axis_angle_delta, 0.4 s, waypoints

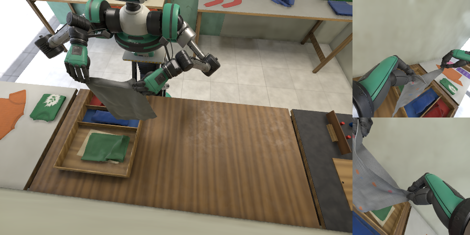R 473 -111 443, 34 -13 -93, 92 26 30, 0, tips 16 44 124, 23 52 126, 6 47 125, -13 47 122, -28 49 109. L 476 108 447, -12 -82 -56, -96 24 -14, 0, tips 13 -44 125, 21 -53 127, 9 -53 128, -12 -47 122, -27 -49 110. Base. Camera 890 321 962, -48 -5 -88, -11 99 1

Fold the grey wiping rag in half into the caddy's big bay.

right position: 0.0 0.1 0.0; rotation: -0.82 -0.57 0.02 0.1; thumb: 0.3 3.1 -1.7; index: -0.4 -2.0 -0.9; middle: -0.1 -1.0 -0.5; ring: 0.0 0.0 0.0; little: 0.1 0.1 0.0
left position: -0.1 0.1 0.0; rotation: -0.88 0.14 0.45 0.1; thumb: 0.6 -3.7 -1.8; index: -0.2 2.2 -1.0; middle: -0.4 1.5 -0.8; ring: 0.0 0.0 0.0
base: 0.0 -8.0 0.0
